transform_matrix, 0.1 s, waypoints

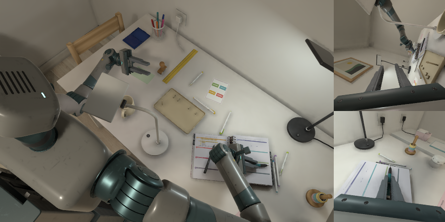R 478 -565 53, 38 -66 -64, -87 -50 0, 12. L 583 107 193, -1 -96 29, -39 -26 -88, 40. Base. Camera 61 -329 1120, 37 22 -90, 53 -85 1
right matrix: 0.323 -0.865 0.383 0.478 -0.555 -0.501 -0.664 -0.565 0.766 0.001 -0.642 0.053; gripper: 0.012
left matrix: -0.920 -0.393 -0.012 0.583 0.125 -0.262 -0.957 0.107 0.373 -0.882 0.290 0.193; gripper: 0.040
base: 0.000 0.000 0.000

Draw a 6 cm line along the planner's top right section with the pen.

right matrix: 0.320 -0.866 0.385 0.477 -0.562 -0.501 -0.658 -0.565 0.762 -0.005 -0.647 0.053; gripper: 0.030
left matrix: -0.920 -0.393 -0.012 0.583 0.125 -0.263 -0.957 0.107 0.372 -0.881 0.291 0.193
